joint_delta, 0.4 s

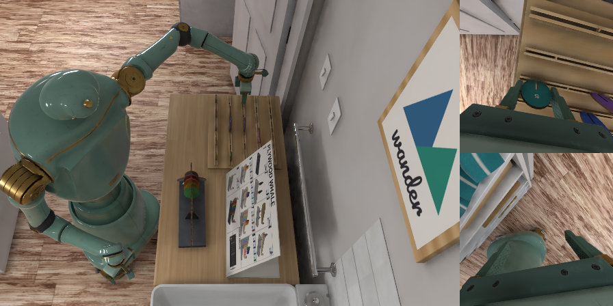R joints -4 5 -8 107 39 -111 45, 320 -221 610, 0 0 -100, 0 -100 0, 110. L joints 58 93 -66 81 121 -87 44, 361 645 860, 0 0 -100, 53 -85 0, 55. Torso joints 270. Base. Camera 842 -410 2200, -24 48 -85, 85 52 5

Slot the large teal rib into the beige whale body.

R500500500501500500500500 L557529563549552347579492 B500500500
